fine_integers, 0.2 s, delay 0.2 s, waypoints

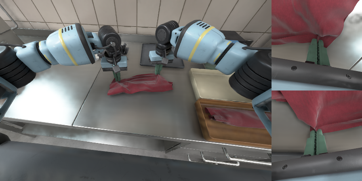R 630 -73 14, 1 1 -100, -25 97 1, 2. L 557 138 14, 0 0 -100, -15 99 0, 2. Base. Head 6 53. Camera 198 7 394, 60 6 -79, 10 -100 0
62973,-7319,1447,-3939,31089,149,196,55730,13816,1382,-2417,31287,-54,216,0,0,0,980,9180

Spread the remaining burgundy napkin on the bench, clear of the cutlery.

62476,-7368,3447,-3847,31123,98,0,55730,13816,3382,-2645,31312,-56,0,7,-1,-2,957,9178
